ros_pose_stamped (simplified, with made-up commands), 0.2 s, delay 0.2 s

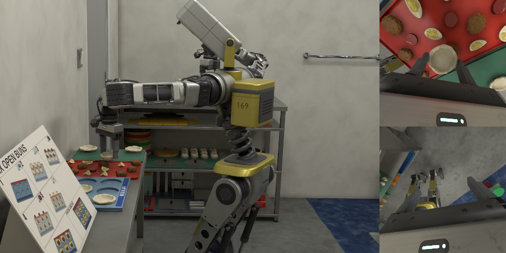R 276 -279 1134, 0 0 -100, -1 -100 0, 110. L 384 300 919, 1 0 -100, 98 -21 1, 65. Camera -813 1714 1429, 50 -84 -21, -86 -52 3
right_pose: {position: {x: 0.2755, y: -0.2794, z: 1.1344}, orientation: {x: -1.000, y: 0.004, z: 0.000, w: 0.001}}
right_gripper: {position: 0.1100}
left_pose: {position: {x: 0.3837, y: 0.3002, z: 0.9195}, orientation: {x: 0.778, y: 0.629, z: 0.002, w: 0.002}}
left_gripper: {position: 0.0648}

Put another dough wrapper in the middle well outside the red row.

right_pose: {position: {x: 0.2754, y: -0.2794, z: 1.1346}, orientation: {x: -1.000, y: 0.004, z: 0.000, w: 0.001}}
left_pose: {position: {x: 0.3183, y: 0.3816, z: 0.9191}, orientation: {x: 0.777, y: 0.629, z: 0.001, w: -0.001}}
left_gripper: {position: 0.0637}
